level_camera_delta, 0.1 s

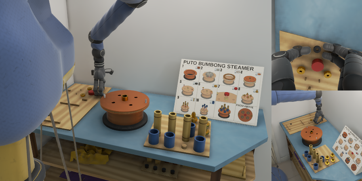R -216 686 1512, 1 100 -1, -9 -1 -100, 33, tips 0 -28 158, 15 27 160, -15 27 160. Base. Camera 696, 0 40 92, 100 0 0

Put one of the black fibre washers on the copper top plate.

R499500500500500500499t500502500i500498500m500498500 B500500500
